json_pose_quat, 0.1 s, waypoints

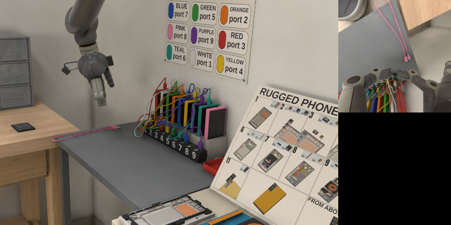R 663 72 125, 24 -9 -97, 73 67 12, 11, tips 0 -19 158, 30 125 157, 0 16 160, -30 125 157. Base. Camera -263 -810 473, 80 53 -29, 56 -83 4
{"arm": {"position": [0.663, 0.072, 0.125], "rotation": [0.131, 0.408, 0.904, 0.008], "gripper": 0.011, "thumb": [0.000, -0.019, 0.158], "index": [0.030, 0.125, 0.157], "middle": [0.000, 0.016, 0.160], "ring": [-0.030, 0.125, 0.157]}, "base": [0.000, 0.000, 0.000]}

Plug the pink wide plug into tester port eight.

{"arm": {"position": [0.668, 0.080, 0.114], "rotation": [0.153, 0.353, 0.923, 0.009], "middle": [0.000, 0.016, 0.161]}, "base": [0.000, 0.000, 0.001]}
